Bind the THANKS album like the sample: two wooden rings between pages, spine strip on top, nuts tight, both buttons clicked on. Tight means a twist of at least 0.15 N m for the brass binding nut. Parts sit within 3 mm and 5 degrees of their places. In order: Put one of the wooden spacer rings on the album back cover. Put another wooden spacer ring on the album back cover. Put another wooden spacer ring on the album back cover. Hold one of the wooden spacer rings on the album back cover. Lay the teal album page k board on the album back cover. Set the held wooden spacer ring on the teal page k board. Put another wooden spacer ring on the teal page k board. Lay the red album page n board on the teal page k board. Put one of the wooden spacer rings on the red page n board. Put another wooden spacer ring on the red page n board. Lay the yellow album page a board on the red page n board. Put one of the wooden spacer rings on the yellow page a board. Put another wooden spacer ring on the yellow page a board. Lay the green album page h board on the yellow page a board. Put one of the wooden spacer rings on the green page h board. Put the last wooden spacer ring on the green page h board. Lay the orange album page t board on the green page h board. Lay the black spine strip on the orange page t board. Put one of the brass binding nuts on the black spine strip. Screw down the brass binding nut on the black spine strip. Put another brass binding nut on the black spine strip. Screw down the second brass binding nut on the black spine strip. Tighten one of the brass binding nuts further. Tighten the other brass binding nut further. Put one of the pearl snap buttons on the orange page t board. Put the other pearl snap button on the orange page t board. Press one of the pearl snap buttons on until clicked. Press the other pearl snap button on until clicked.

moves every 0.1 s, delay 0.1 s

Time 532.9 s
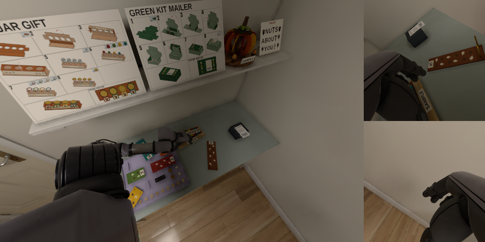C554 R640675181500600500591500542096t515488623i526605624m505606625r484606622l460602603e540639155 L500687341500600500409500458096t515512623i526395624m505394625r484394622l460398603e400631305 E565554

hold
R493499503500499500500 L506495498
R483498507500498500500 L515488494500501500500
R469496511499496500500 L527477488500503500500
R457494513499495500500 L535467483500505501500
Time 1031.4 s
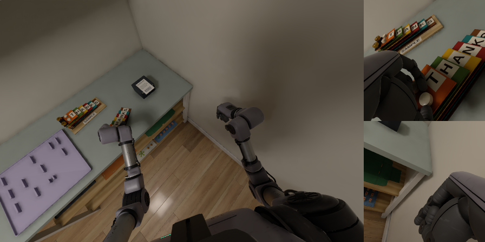C569 R554658318500600500456500590000t521544580i520548625m505543575r489540566l473537560e589648230 L398680301500600500587500450012t516473608i523435610m505456573r489460566l473463559e454648217 E483569

L500467500
L500468500
L500477500
L500488500
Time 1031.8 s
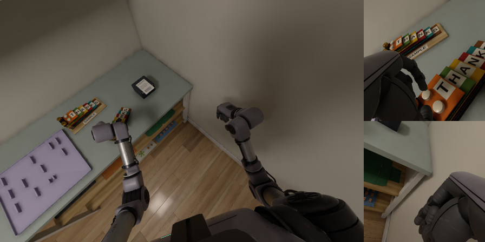C569 R554658318500600500456500590000t521544580i520548625m505543575r489540566l473537560e589648230 L398668300500600500587500450012t516473608i523435610m505456574r489460566l473463559e454647220 E483569

hold
hold
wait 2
Lt502499501i500497502m500500501
Lt520489503i501484508m500499515r500501505l500500501
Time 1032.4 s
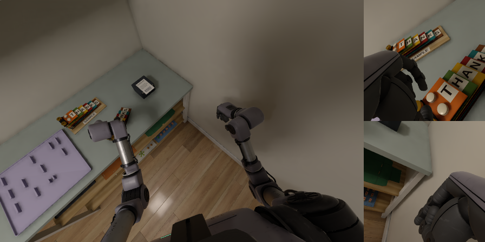C569 R554658318500600500456500590000t521544580i520548625m505543575r489540566l473537560e589648230 L398666300500600500587500450013t516473608i523434610m505456574r489460566l473463559e454646220 E483569

Lt540470498i504451506m500476543r500494530l500501512
Lt545452484i507433490m500425546r497455553l496479539
Lt527443469i505448483m500395511r493411536l487436538
Lt500450467i503475485m500416484r492407502l483419513
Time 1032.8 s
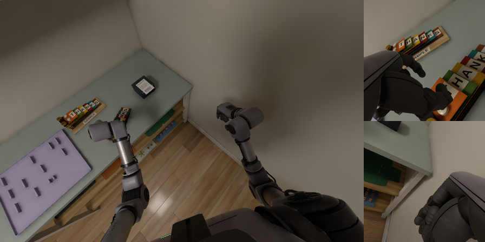C569 R554658318500600500456500590000t521544580i520548625m505543575r489540566l473537560e589648230 L398666300500600500587500450030t563437602i528375612m505409626r488438613l472456588e454646220 E483569

Lt488469479i501491492l487440490
Lt494491495i500498499m500495496
Lt497506506i498518515m500521514r500498499l498493493
Lt494521512i494550528m500568519r504539518l503514509
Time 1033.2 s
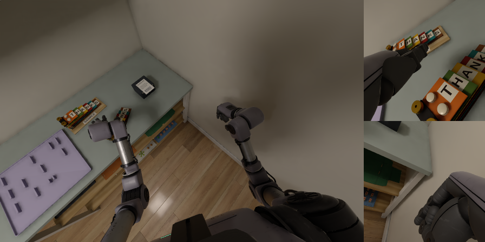C569 R554658318500600500456500590000t521544580i520548625m505543575r489540566l473537560e589648230 L398666300500600500587500450028t559399577i530361602m505351606r480360602l457382590e454646220 E483569

Lt483533511i492581521m500597487r508585503l512556512
Lt471543502i493574507m500580459r507590467l516578484
Lt472537495i496544497m500538457r504555449l512561461
Lt480524496m500509478r501517462l505525464
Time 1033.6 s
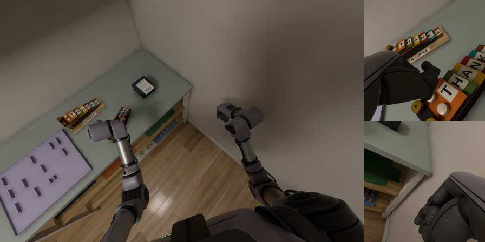C569 R554658318500600500456500590000t521544580i520548625m505543575r489540566l473537560e589648230 L398666300500600500587500450000t537438587i521445627m505453591r489454592l471452590e454646220 E483569

Lt489511494i500502499m500502493
Lt491503495i500496502m500501494r500501495l500501494
L500500500501501501500t492503495m500500495l500500495
L500501499504503504500t497502499i500498501
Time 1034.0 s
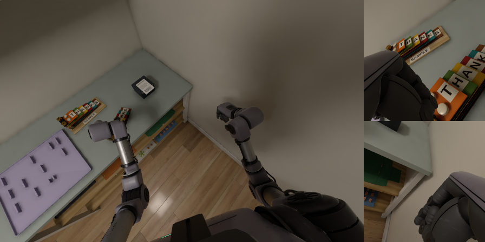C569 R554658318500600500456500590000t521544580i520548625m505543575r489540566l473537560e589648230 L398666300500600500587500450000t523454582i520453624m505457576r489460567l473463562e454647220 E483569

L502502498506506508500t499501499i500499500r500500499
L503504497509509511500t499501499i500501500
L503504498510511513500i500501500
L502505497510511513500
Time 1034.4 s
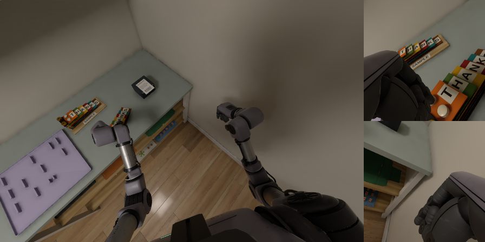C569 R554658319500600500456500590000t521544580i520548625m505543575r489540566l473537560e589648230 L398667300489599510581515443000t521456581i520453624m505457574r489460566l473463559e459649211 E483569

L502505498509509512500
L502507498507507509500
L501506499504504506500
hold
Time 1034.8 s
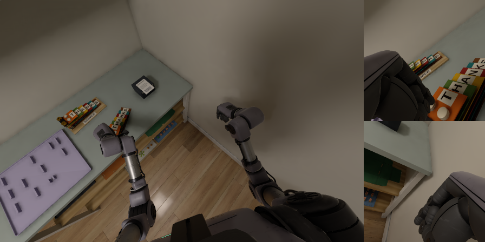C569 R554658318500600500456500590000t521544580i520548625m505543575r489540566l473537560e589648230 L398669300476594522570533436000t521456581i520454624m505457574r489460566l473463559e462651202 E483569

hold
hold
hold
L500508500
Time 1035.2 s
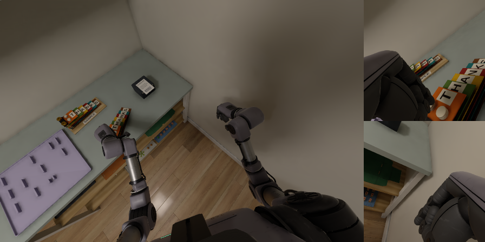C569 R554658318500600500456500590000t521544580i520548625m505543575r489540566l473537560e589648230 L398670300475594523569534436000t521456581i520454624m505457574r489460566l473463559e462651202 E483569

L500515500
L501517499
L500512499
L500509499
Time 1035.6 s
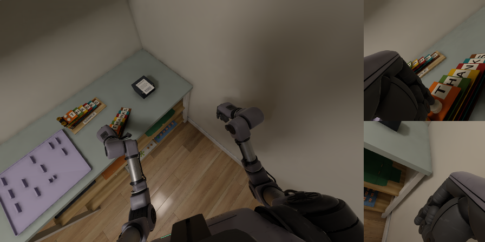C569 R554658318500600500456500590000t521544580i520548625m505543575r489540566l473537560e589648230 L398675300475594523569534436000t521456581i520454624m505457574r489460566l473463559e462651201 E483569

L500508500
L500510500i500498501
L501512499
L501513498
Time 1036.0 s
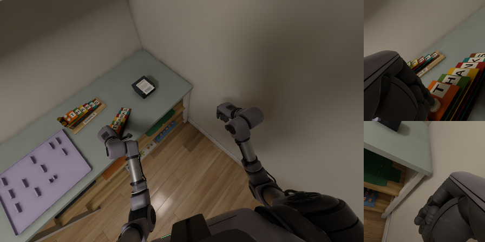C569 R554659319500600500456500590000t521544580i520548625m505543575r489540566l473537560e589648229 L398676300474593524569536437000t521456581i520456623m505457574r489460566l473463559e461651200 E483569

Li500495502
L502512498
Li501494502
L502510498i501493502
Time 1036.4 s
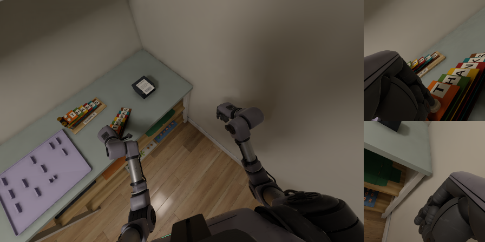C569 R554659318500600500456500590000t521544580i520548625m505543575r489540566l473537560e589648229 L398676300474593525569536437000t521456581i520456623m505457574r489460566l473463559e462651200 E483569

L502500499
L499490500
L487485502
L476488504i500498501
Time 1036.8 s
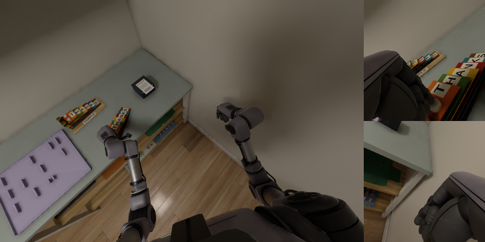C569 R555658319500600500456500590000t521544580i520548625m505543575r489540566l473537560e589648230 L397673300475594523569534437000t521456581i520453624m505457574r489460566l473463559e460651201 E483569

L476500503i500499500
L484509502
L494514500
L498512500
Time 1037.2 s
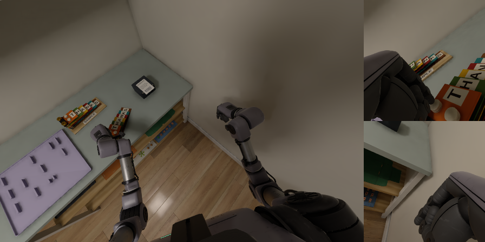C569 R554658318500600500456500590000t521544580i520548625m505543575r489540566l473537560e589648230 L389675301475594523569534436000t521456580i520452624m505457574r489460566l473463559e452651202 E483569

L500511500
L501512499i500497501
L501513498
Li500496502
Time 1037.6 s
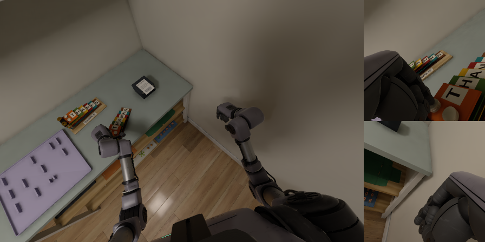C569 R554659318500600500456500590000t521544580i520548625m505543575r489540566l473537560e589648229 L389676301474593524569536437000t521456580i520455623m505457574r489460566l473463559e452651201 E483569

hold
Li500497502
Li500497501
L502512498
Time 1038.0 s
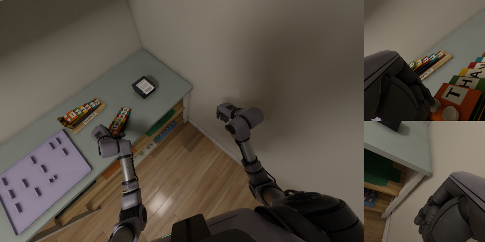C569 R554659319500600500456500590000t521544580i520548625m505543575r489540566l473537560e589648229 L389676302474593525569536437000t521456580i520456623m505457574r489460566l473463559e452651201 E483569

L503503498i500496501
L503490497
L506478492496505499500i500496501
L511471485493511499500i500500501
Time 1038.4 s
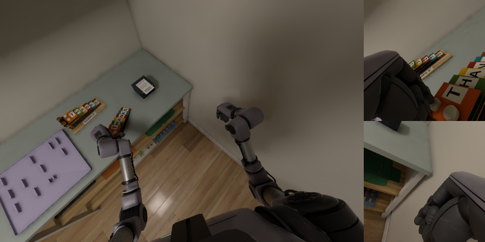C569 R555658318500600500456500590000t521544580i520548625m505543575r489540566l473537560e589648230 L390672300476594523568533435000t521456580i521452624m505457574r489460566l473463559e452651201 E483569

L518476475490517497500
L524483469488521495500
L525486468488523494500i500502499
L525486468488524494500i500501500
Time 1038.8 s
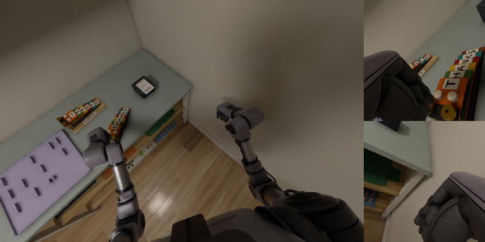C569 R554658318500600500456500590000t521544580i520548625m505543575r489540566l473537560e589648230 L399664289486598514549519415000t521456580i520453624m505457574r489460566l473463559e449651193 E483569

L525487468489524493500i500501500
L524489470490522493500i500501500
L519491475492518493500i500501500
L514493482494513494500
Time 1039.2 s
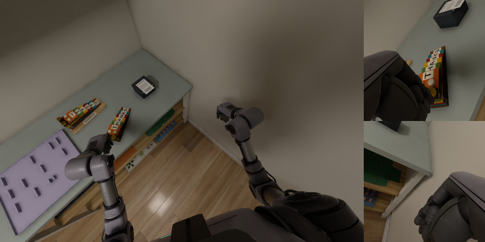C569 R554658318500600500456500590000t521544580i520548625m505543575r489540566l473537560e589648230 L409659275497600502520503402000t521456580i520454624m505457574r489460566l473463559e438649183 E483569

L508496489496508496500i500499500
hold
hold
Li500498501
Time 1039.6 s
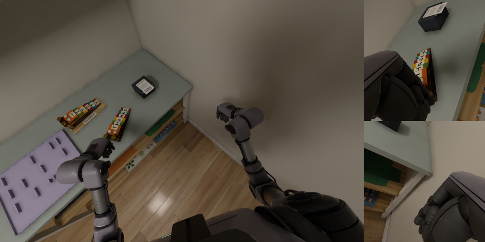C569 R554658318500600500456500590000t521544580i520548625m505543575r489540566l473537560e589648230 L411658273500600500515500401000t521457580i520455624m505457574r489460566l473463559e433648181 E483569

Li500498501
hold
hold
hold
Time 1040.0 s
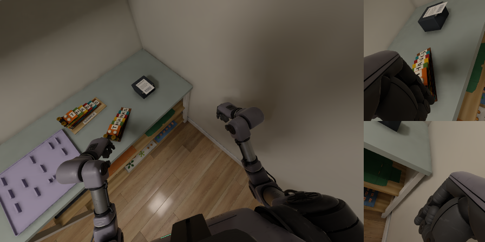C569 R554658318500600500456500590000t521544580i520548625m505543575r489540566l473537560e589648230 L411658273500600500515500401000t521456580i520453624m505457574r489460566l473463559e433648181 E483569

hold
hold
hold
hold
